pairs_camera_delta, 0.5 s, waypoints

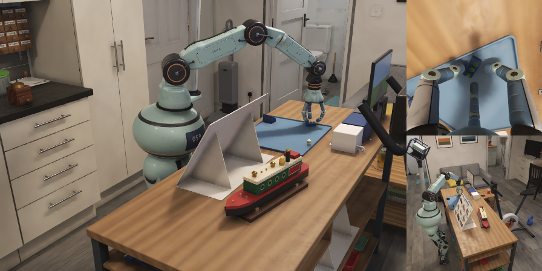R 525 -82 2026, 2 93 37, 5 37 -93, 41, tips 0 -29 146, 25 14 146, -25 14 147. Base. Camera 719, -2 -93 -37

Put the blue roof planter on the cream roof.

position x=+0 y=+20 z=+8 thumb thumb_x=+0 thumb_y=+0 thumb_z=+0 index index_x=+0 index_y=+0 index_z=+0 middle middle_x=+0 middle_y=+0 middle_z=-1
